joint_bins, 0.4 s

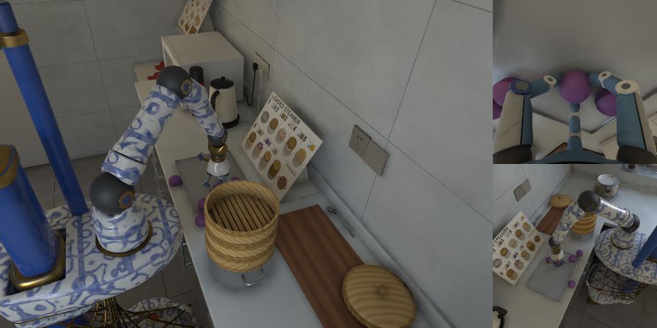R joints -36 47 -2 106 3 27 28, 431 259 22, 0 0 -100, 100 7 0, 46, tips 0 -30 146, 27 16 146, -27 16 146. Torso joints 581. Base. Camera 121 -741 968, 31 72 -62, 93 -37 3

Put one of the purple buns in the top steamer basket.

127 115 127 131 128 138 129 56 128 128 128 128 128 128 128 128 128 128 128 128 128
